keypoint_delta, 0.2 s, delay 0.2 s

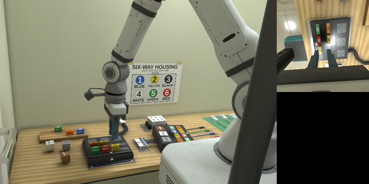R -60 392 753, 0 100 0, -36 0 93, 24. Base. Camera 488, 2 30 95, 100 -7 0

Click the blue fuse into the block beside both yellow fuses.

R431493562501501500501501500 B500500500
